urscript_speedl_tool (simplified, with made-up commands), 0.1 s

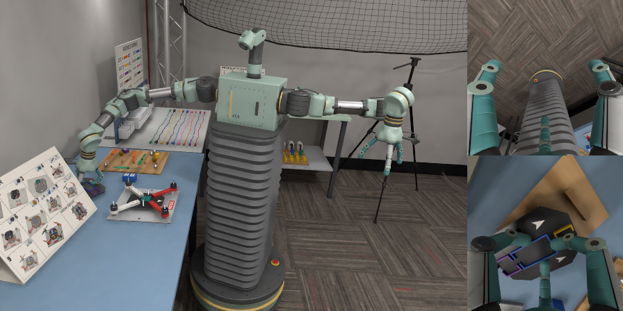R -616 786 1339, -21 98 6, 8 -4 100, 38, tips 0 -32 133, 16 9 133, -26 15 132. L 588 506 1148, 0 100 0, -20 0 -98, 142, tips 0 82 147, 71 -41 147, -71 -41 147. Base. Camera 810, 3 41 91, 100 -6 0

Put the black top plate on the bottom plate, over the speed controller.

right: speedl(in_tool([0.000, 0.000, 0.000, 0.00, 0.00, 0.00]), a=5)
right: rq_move(196)
right: set_thumb([0.000, 0.019, -0.005])
right: set_index([-0.007, -0.004, -0.016])
right: set_middle([0.025, -0.015, -0.007])
left: speedl(in_tool([0.000, 0.000, 0.000, 0.00, 0.00, 0.00]), a=5)
left: rq_move(0)
left: set_thumb([0.000, 0.000, 0.000])
left: set_index([0.000, 0.000, 0.000])
left: set_middle([0.000, 0.000, 0.000])
set_base([0.000, 0.000, 0.00])
